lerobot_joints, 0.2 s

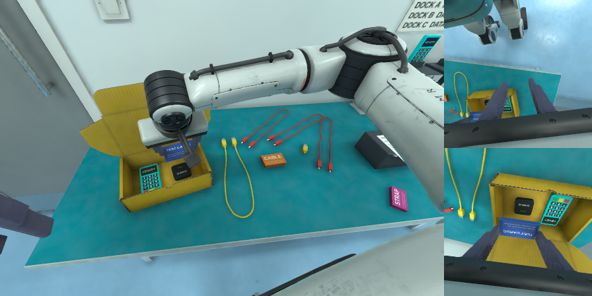R joints 96 21 -96 106 65 -83 87, 523 -35 118, 50 0 -87, -1 100 0, 85. L joints 105 61 -73 130 116 -99 75, 316 197 232, 6 -14 -99, 0 99 -14, 50. Torso joints 313. Base. Head -20 46. Camera 146 -27 483, 65 -24 -72, -34 -94 0
{"right_j1.pos": 96.0, "right_j2.pos": 20.6, "right_j3.pos": -95.7, "right_j4.pos": 105.5, "right_j5.pos": 64.5, "right_j6.pos": -82.8, "right_j7.pos": 87.0, "right_grip.pos": 66, "left_j1.pos": 105.5, "left_j2.pos": 60.5, "left_j3.pos": -72.7, "left_j4.pos": 130.1, "left_j5.pos": 115.6, "left_j6.pos": -99.2, "left_j7.pos": 75.0, "left_grip.pos": 39, "t1.pos": 313.2, "forward.pos": 0.0, "left.pos": 0.0, "turn_left.pos": 0.0, "pan.pos": -20.0, "tilt.pos": 46.0}

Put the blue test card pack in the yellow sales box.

{"right_j1.pos": 93.4, "right_j2.pos": 19.1, "right_j3.pos": -98.6, "right_j4.pos": 104.6, "right_j5.pos": 60.9, "right_j6.pos": -80.1, "right_j7.pos": 89.2, "right_grip.pos": 54, "left_j1.pos": 105.3, "left_j2.pos": 60.6, "left_j3.pos": -72.8, "left_j4.pos": 130.2, "left_j5.pos": 115.5, "left_j6.pos": -99.0, "left_j7.pos": 74.9, "left_grip.pos": 39, "t1.pos": 314.0, "forward.pos": -0.2, "left.pos": 0.0, "turn_left.pos": 0.0, "pan.pos": -20.0, "tilt.pos": 46.0}
